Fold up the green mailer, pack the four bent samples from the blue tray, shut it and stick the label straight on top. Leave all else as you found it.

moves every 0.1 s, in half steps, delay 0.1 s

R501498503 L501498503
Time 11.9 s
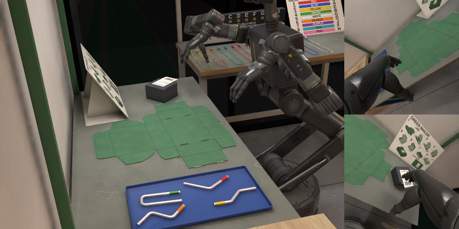C526 R518656706500600500402500480096t515488623i521606624m504606625r487607622l472604602e520630784 L562652591501600500598499520096t515512623i521394624m504394625r487393622l472396602e635662592

B500502500
B500509500
B500518500
B500528501
B500536501
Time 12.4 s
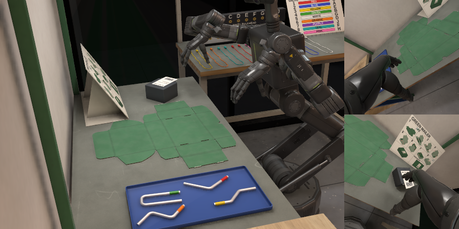C526 R519656702500600500402500480096t515488623i521606624m504606625r487607622l472604602e521630780 L563652587501600500598499520096t515512623i521394624m504394625r487393622l472396602e636663588

B500543501
B500550501
B500555502
B500559502
B500562501
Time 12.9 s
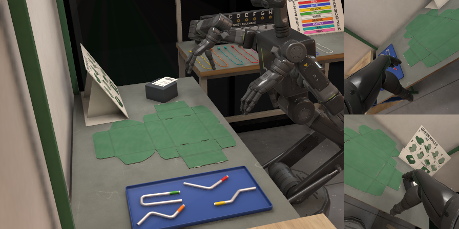C526 R525656676500600500402500479096t515488623i521606624m504606625r487607622l472604602e526630757 L569652562501600500598499521096t515512623i521394624m504394625r487393622l472396602e641663566

B500562501
B500562501
B500561502
B500557502
B499553501
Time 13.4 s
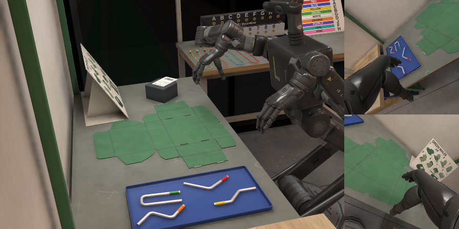C526 R532656643500600500402500479096t515488623i521606624m504606625r487607622l472604602e532630724 L576652529501600500598499521096t515512623i521394624m504394625r487393622l472396602e649662533

B499548501
L502494505 B500541501
B500533501
B500525500
B500516500
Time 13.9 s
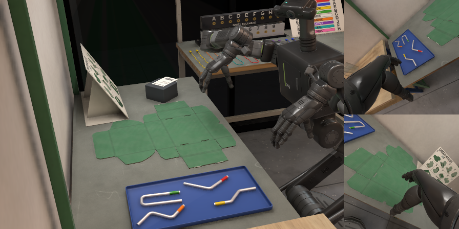C526 R537656622500600500402500478096t515488623i521606624m504606625r487607622l472604602e537630701 L582652508501600500598499522096t515512623i521394624m504394625r487393622l472396602e655662510

hold
hold
hold
R502494501 L502494501 B500500500
R506482496e509470500 L505484498e499494502
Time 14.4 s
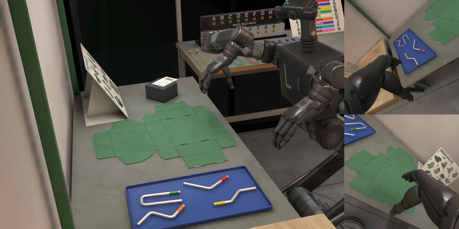C526 R537655620500600500402500478096t515488623i521606624m504606625r487607622l472604602e538630698 L582652506501600500598499522096t515512623i521394624m504394625r487393622l472396602e656662507

R505464498e516446507 L505468498e499476502
R505448502499500502500e523430513 L505450502499500502500e504456502
R504442506499500502500e522432510 L504440506e506444501
R502440505e521430507 L502436505e509436500
R501450503e517442506 L499448502e508446502
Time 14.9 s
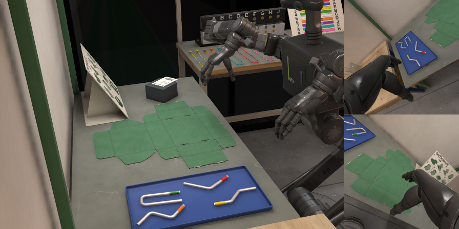C526 R538645619499600500402499478096t515488623i521606624m504606625r487607622l472604602e542618699 L583642506500600500598500522096t515512623i521394624m504394625r487393622l472396602e656654507

R499454502e515446505 L499454502e510452502
R499454502e515444505 L499454502e510450502
R499454502e515446505 L499452502e510450502
R501458503e514448504 L499456502e507454503
R499452502e514446502 L499450502e505450502
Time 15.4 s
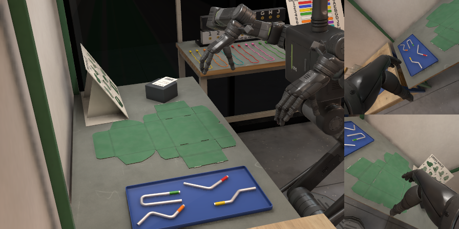C526 R538634619499600500402499478096t515488623i521606624m504606625r487607622l472604602e546604701 L583630505500600500598500522096t515512623i521394624m504394625r487393622l472396602e658640507

R499454502e512448503 L498454504e505452502
R499456502e510448502 L498454504e505452502
R498460504501500498500e510448502 L499458502e503458503
R498470504e507454503 L499468502e497472503
Re504474502 Le495488502
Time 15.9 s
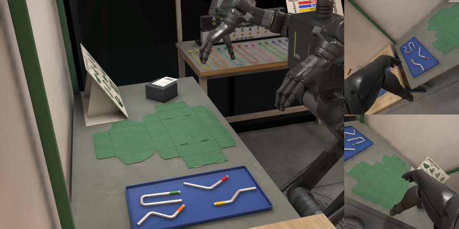C526 R537623619500600501402500478096t515488623i521606624m504606625r487607622l472604602e549591702 L583620505500600500598500522096t515512623i521394624m504394625r487393622l472396602e660628507

R499496502 L498496504501500498500
R499498502
hold
hold
hold
L500498504
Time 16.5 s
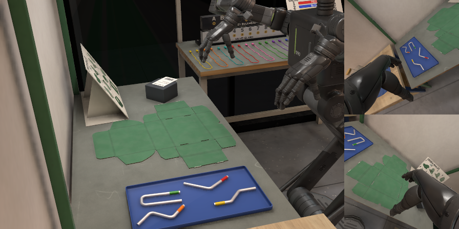C526 R537623619500600501402500478096t515488623i521606624m504606625r487607622l472604602e549588702 L582619505501600500598499522096t515512623i521394624m504394625r487393622l472396602e660626508

L495502506e493510501
L491512511503498499500e488512501
L483522518506498496500e484514501
L476530524507498494500e484518501
L470536532507496494500e477518503
